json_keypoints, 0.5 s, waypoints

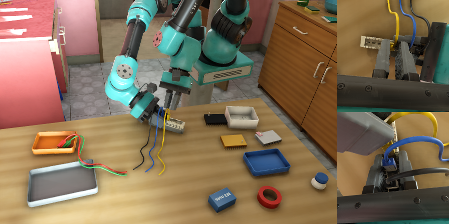R 433 472 29, -62 62 -48, 71 70 0, 20. L 412 480 89, 40 39 -83, 70 -71 0, 13. Camera 762 1157 639, -36 -71 -60, -91 41 6
{"right": {"points": [507.5, 396.9, 86.4, 419.3, 457.7, 28.7, 447.6, 485.7, 28.7]}, "left": {"points": [363.2, 432.5, 188.3, 423.0, 467.9, 89.1, 400.0, 491.2, 89.0]}}

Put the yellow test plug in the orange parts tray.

{"right": {"points": [506.8, 396.9, 81.2, 425.4, 464.5, 23.8, 439.6, 478.6, 23.7]}, "left": {"points": [370.6, 438.9, 175.7, 429.5, 474.3, 76.0, 406.2, 497.5, 75.9]}}
